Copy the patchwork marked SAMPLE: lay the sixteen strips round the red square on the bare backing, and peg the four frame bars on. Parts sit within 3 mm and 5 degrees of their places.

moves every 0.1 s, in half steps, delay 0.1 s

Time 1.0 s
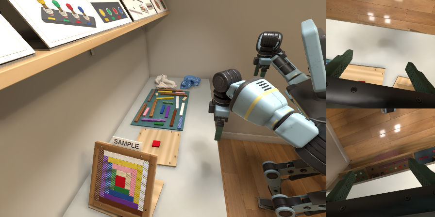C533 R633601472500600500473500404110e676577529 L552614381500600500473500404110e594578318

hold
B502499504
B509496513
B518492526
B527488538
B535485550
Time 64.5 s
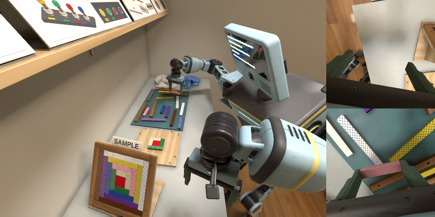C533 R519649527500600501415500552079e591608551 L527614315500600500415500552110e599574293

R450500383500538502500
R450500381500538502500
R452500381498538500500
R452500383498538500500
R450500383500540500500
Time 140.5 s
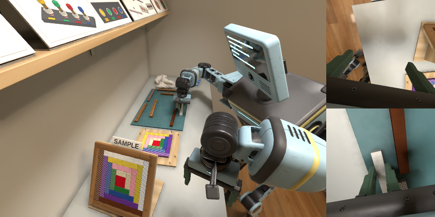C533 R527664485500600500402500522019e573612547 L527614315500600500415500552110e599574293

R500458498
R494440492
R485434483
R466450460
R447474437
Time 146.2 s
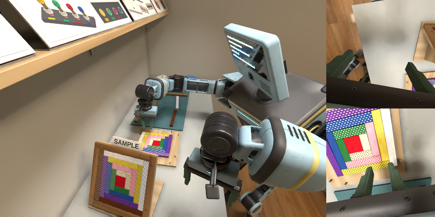C533 R476649429498600497401499516031e518611494 L527614315500600500415500552110e599574293

R566502613502498498500
R566502613502498498500
R566502613502496498500
R568502614
R567502611502498498500
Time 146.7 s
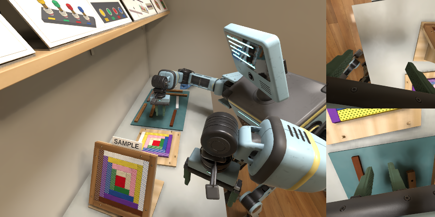C533 R495649462498600498401499514031e541612529 L527614315500600500415500552110e599574293

R567502611502498498500
R566506613502496498500
R566510613
R565512607502498496500e616500550
R557510597502498498500
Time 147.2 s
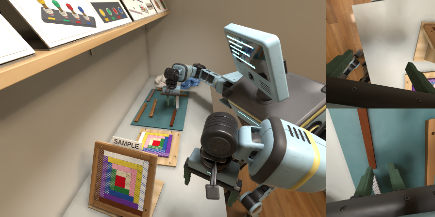C533 R511650490499600499401499512031e565611544 L527614315500600500415500552110e599574293

R543508570502498498500
R526506543
R511504521
hold
hold
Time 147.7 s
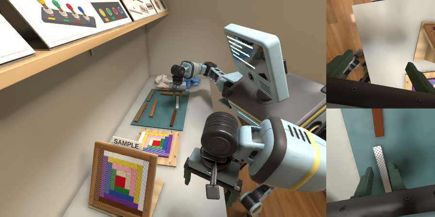C533 R521652506500600500401500510031e584611550 L527614315500600500415500552110e599574293

R500500500
R500502500
R500514500
R500528500
R500534500
R500536500
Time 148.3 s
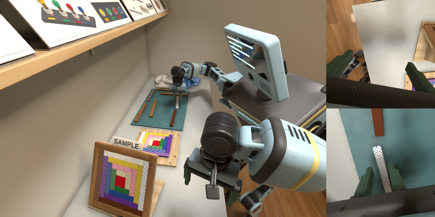C533 R521656507500600500401500510031e585611550 L527614315500600500415500552110e599574293

R500532500
R500526498
R500520500e500508500
R500514500
R500508500
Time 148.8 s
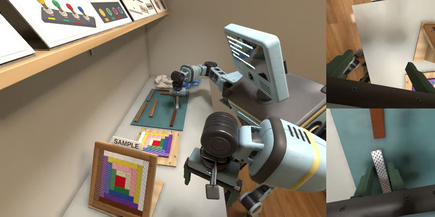C533 R521664507500600500401500510031e585612550 L527613315500600500415500552110e599574293

R500504500
hold
hold
R500500500500498500484
hold
R500500500500500500500
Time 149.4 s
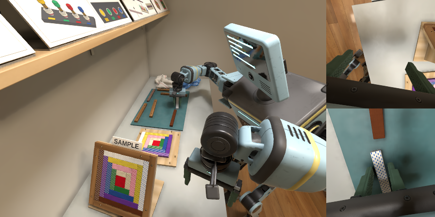C533 R521664507500600500400500510024e585612550 L527614315500600500415500552110e599574293

hold
hold
R500500500500500500494
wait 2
R500482500
R500460498
R498440492500494500500
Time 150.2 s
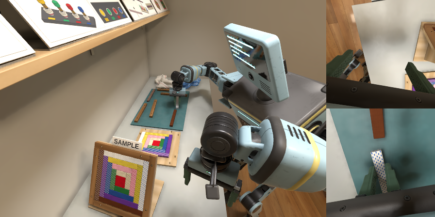C533 R521662507500600500400500510019e585612550 L527614315500600500415500552110e599574293

R495434482500486500500
R488450457500470500500
R481474433500456500500
R476490417500446500500
R472496409500442498500
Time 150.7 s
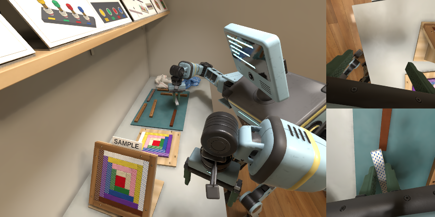C533 R518649493500600500402500478019e571611547 L527614315500600500415500552110e599574293

R473500405500442500500
R473500403500442500500
R473500405500444500500
R473500405498444500500e417496444
R473500405498442500500e423496438
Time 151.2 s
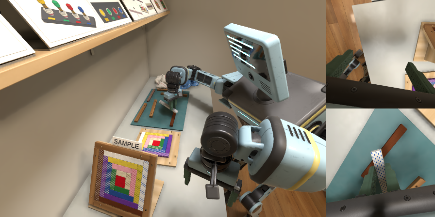C533 R511649469500600500424501435019e550612536 L527614315500600500415500552110e599574293

R473498405500442502500
R473502405500442500500
R473502407500444500500
R474502411498452500500
R476502419498464502500
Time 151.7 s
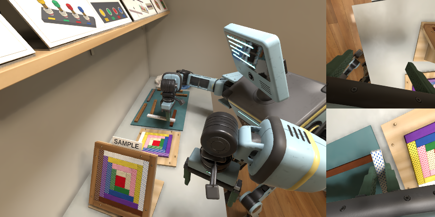C533 R504650443501600500469501405019e530612516 L527614315500600500415500552110e599574293

R483502439500480502500
R490502461500492500500e482492465
R495500482
hold
hold
